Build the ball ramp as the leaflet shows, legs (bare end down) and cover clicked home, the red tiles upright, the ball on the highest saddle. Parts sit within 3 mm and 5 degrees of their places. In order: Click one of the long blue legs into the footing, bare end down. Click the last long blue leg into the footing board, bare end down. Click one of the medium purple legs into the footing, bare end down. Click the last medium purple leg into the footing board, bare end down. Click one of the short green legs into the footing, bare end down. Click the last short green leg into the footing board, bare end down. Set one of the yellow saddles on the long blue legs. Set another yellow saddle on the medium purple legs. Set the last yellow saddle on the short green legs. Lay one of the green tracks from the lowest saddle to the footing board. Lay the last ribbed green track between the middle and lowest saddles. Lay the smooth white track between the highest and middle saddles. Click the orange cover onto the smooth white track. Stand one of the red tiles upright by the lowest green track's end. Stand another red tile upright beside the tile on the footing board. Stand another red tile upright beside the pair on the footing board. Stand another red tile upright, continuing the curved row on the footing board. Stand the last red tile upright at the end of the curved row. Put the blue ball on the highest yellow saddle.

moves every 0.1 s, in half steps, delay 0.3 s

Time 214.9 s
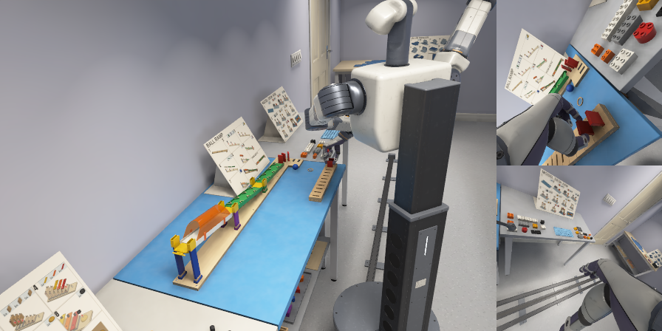C525 R702630678500600500468500595096t515488623i521606624m504606625r487607622l472604602e714518606 L587700667486594469591500459012t515473624i515434625m506456572r490460564l479461558e561625617

L476478522500528500500
L463482532500540500500m500500497r500500497l500500498e450486500
L453486539500550500500e438492493
L447490543500556500500e431480495
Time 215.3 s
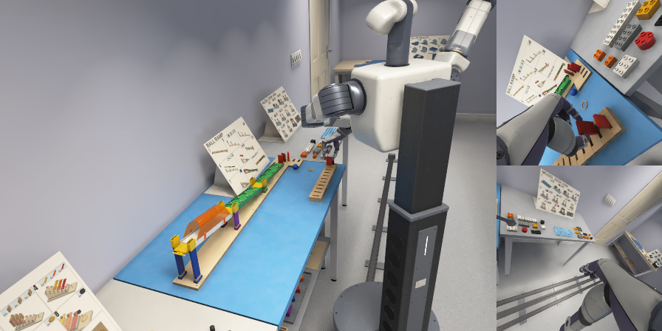C525 R702630678500600500468500595096t515488623i521606624m504606625r487607622l472604602e714518606 L585694668484594469589500454012t515473624i515434626m507456569r490460561l479460555e557622618

L446492544500560500500m500500497r500499498l500499498
L444496543500560500500
L447496543500558500500
L447498543501558498500t500491498m500499498r499499499l500499499
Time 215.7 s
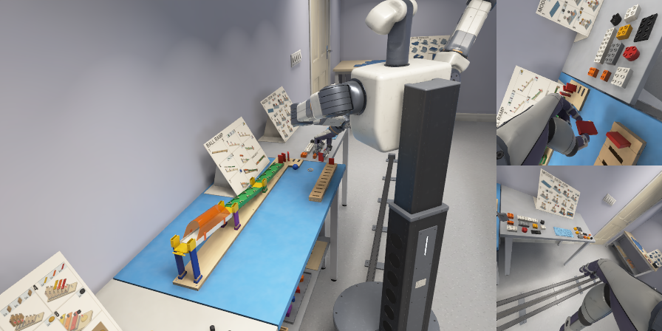C525 R702630678500600500468500595096t515488623i521606624m504606625r487607622l472604602e714518606 L575692676475594477567500426012t515473624i515434626m507456566r491460558l479460553e546619618

L446498544501560498500
L443502542501560498500
L442502544503558500500r500498499
L444506543501558498500
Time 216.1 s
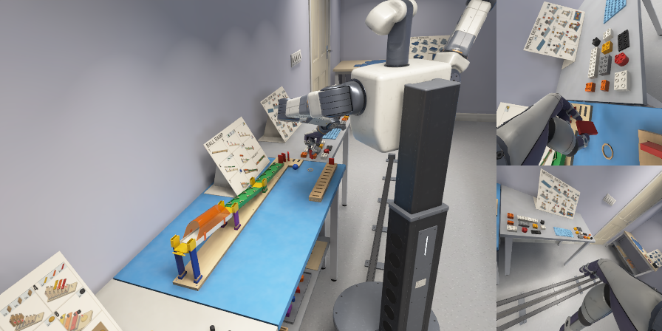C525 R702630678500600500468500595096t515488623i521606624m504606625r487607622l472604602e713518606 L563691687467594490526499403013t515473624i515434626m507455563r490459556l478458551e529611615

L446508542501558498500
L447512540501554498500
L457514533501544498500
L467516527501534498500
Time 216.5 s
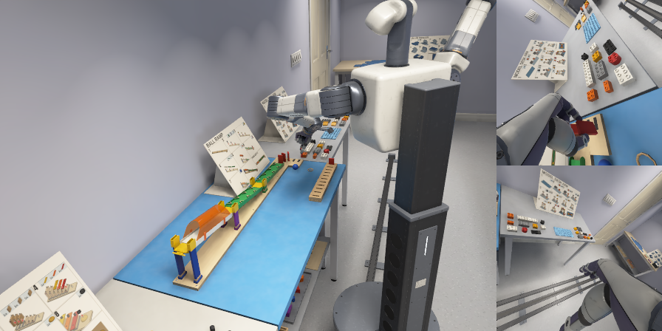C525 R701630678500600500468500595096t515488623i521606624m504606625r487607622l472604602e713518606 L553692695466594503490500400013t514473624i515434626m507455562r490457556l478458551e521608612

L479520517501522498500
L490524507
L497518500500502500500
hold
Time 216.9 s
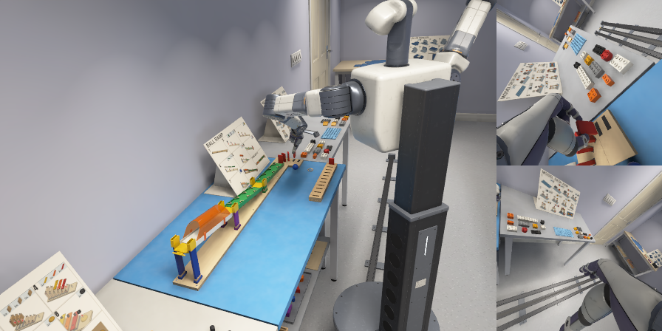C525 R701630678500600500468500595096t515488623i521606624m504606625r487607622l472604602e713518606 L545695701468594513462500408013t514473624i515434626m507455562r490457556l478458551e518606610

hold
hold
hold
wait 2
L500504500501500498500
